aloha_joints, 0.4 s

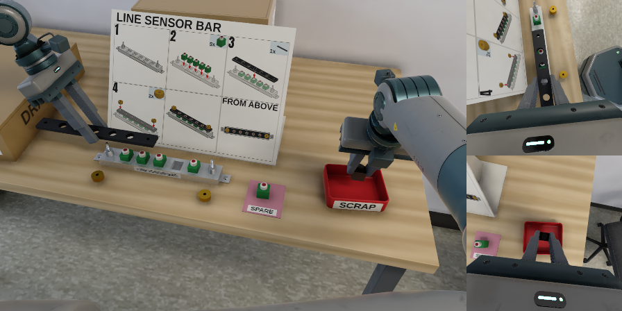R joints 18 95 -26 94 -92 57 14, 536 -714 75, 41 -8 -91, -18 -98 0, 25. L joints 80 5 -75 74 91 -80 -36, 635 -156 83, -9 -41 -91, -98 22 0, 31. Torso joints 544. Camera 11 -455 604, 73 0 -69, 0 -100 1
[1.405, 0.088, -1.316, 1.295, 1.594, -1.394, -0.626, 0.25, 0.309, 1.657, -0.454, 1.636, -1.604, 0.994, 0.247, 0.19, 0.544]

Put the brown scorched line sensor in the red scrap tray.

[1.405, 0.088, -1.316, 1.296, 1.594, -1.394, -0.625, 0.00, 0.305, 1.658, -0.465, 1.636, -1.603, 0.979, 0.248, 0.00, 0.544]
